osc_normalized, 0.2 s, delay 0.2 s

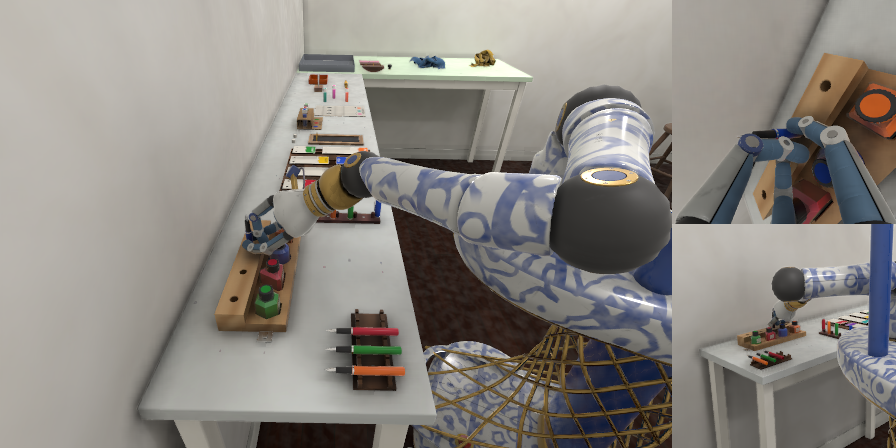R 568 271 68, 77 27 -58, -56 -15 -82, 15, tips 0 20 121, 12 5 147, -12 6 147. Base. Camera 193 695 471, 35 -75 -56, -90 -43 2

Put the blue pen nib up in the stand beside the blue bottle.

[0.000, 0.000, 0.000, 0.000, 0.000, 0.000, 0.99, 0.000, 0.000, 0.000, 0.000, 0.000, 0.000, 0.000, 0.000, 0.000, 0.000, 0.000, 0.000]
